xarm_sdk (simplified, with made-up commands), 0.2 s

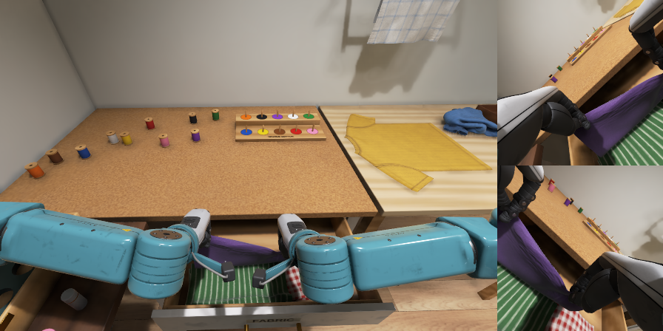R 468 -82 790, 14 0 -99, 99 2 14, 0, tips 15 33 124, 21 44 123, 6 43 123. L 470 100 804, 14 0 -99, -99 -2 -14, 0, tips 11 -57 118, 21 -42 122, 4 -69 124. Base. Head 0 40. Camera 201 0 1260, 76 0 -64, 0 -100 0
right.set_servo_cartesian([467.9, -82.3, 789.7, 172.2, -0.1, 91.0])
right.set_gripper_position(0)
right.move_thumb(15.1, 32.9, 123.9)
right.move_index(20.5, 44.3, 123.5)
right.move_middle(6.1, 43.0, 123.4)
left.set_servo_cartesian([470.4, 100.4, 803.8, -171.8, -0.2, -89.1])
left.set_gripper_position(0)
left.move_thumb(10.7, -57.5, 118.2)
left.move_index(20.8, -41.9, 122.3)
left.move_middle(3.8, -69.2, 123.6)
base.move(0.0, 0.0, 0.0)
head.move(0.0, 40.1)

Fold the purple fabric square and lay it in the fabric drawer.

right.set_servo_cartesian([462.6, -83.3, 785.7, 173.2, -0.1, 90.9])
right.move_thumb(19.1, 62.8, 110.9)
right.move_index(18.3, 27.9, 114.4)
right.move_middle(5.0, 37.1, 119.8)
left.set_servo_cartesian([468.2, 100.4, 794.7, -172.3, -0.2, -89.1])
left.move_thumb(18.3, -71.2, 110.7)
left.move_index(18.2, -29.2, 115.1)
left.move_middle(4.1, -66.4, 122.7)
base.move(0.1, 0.2, 0.0)
